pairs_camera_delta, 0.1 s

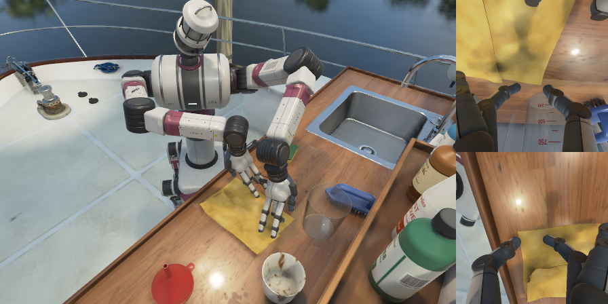R 42 93 963, 7 67 74, 72 48 -50, 37, tips 0 -28 145, 23 103 129, 0 26 146, -23 101 131. L 187 195 846, 27 83 48, 66 -53 54, 37, tips 0 28 145, 23 -103 129, 0 -27 146, -23 -103 129. Camera 762, 0 -73 -69

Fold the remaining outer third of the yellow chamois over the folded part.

R: position x=-1 y=+6 z=+5 rotation rx=+0.0 ry=+0.1 rz=+0.0 grip=+1 thumb thumb_x=+0 thumb_y=-1 thumb_z=+0 index index_x=+0 index_y=+1 index_z=-1 middle middle_x=+0 middle_y=+0 middle_z=+0 ring ring_x=+0 ring_y=+2 ring_z=-2 | L: position x=-5 y=+10 z=+8 rotation rx=+1.6 ry=+1.3 rz=+2.9 grip=+1 thumb thumb_x=+0 thumb_y=+0 thumb_z=+0 index index_x=+0 index_y=+0 index_z=+0 middle middle_x=+0 middle_y=+0 middle_z=+1 ring ring_x=+0 ring_y=+0 ring_z=+0
